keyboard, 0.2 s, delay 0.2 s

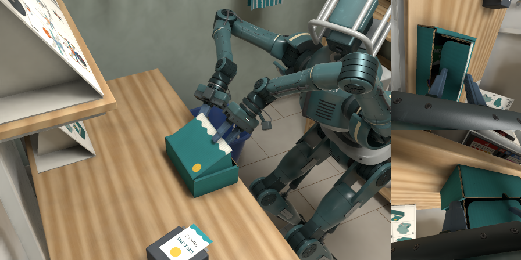R 0 894 1123, -45 61 -65, 84 6 -54, 0. L 64 859 982, -66 68 -32, -63 -73 -26, 36. Base. Camera 1840, -1 64 77, 100 2 0

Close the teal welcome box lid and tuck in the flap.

L> d2 f4 w1 x1
